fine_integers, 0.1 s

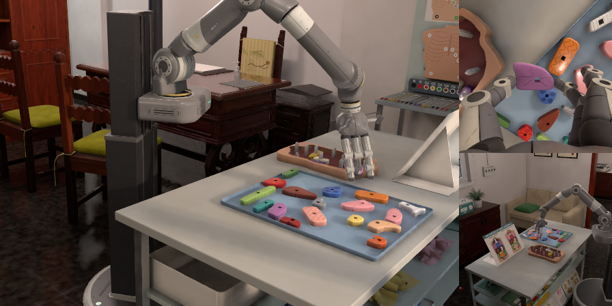R 697 -141 913, 15 3 -99, 22 -98 0, 74, tips 0 -50 176, 30 95 176, 0 47 178, -30 98 175. Base. Camera 596 -1759 1450, -17 93 -31, 98 19 4
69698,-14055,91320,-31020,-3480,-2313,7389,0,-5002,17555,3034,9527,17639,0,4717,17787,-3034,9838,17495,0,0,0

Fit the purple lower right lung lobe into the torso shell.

70233,-8275,91307,-30358,-6250,-2276,5906,0,-3478,17363,3034,9490,17657,0,2517,17391,-3034,9538,17595,0,-1,2
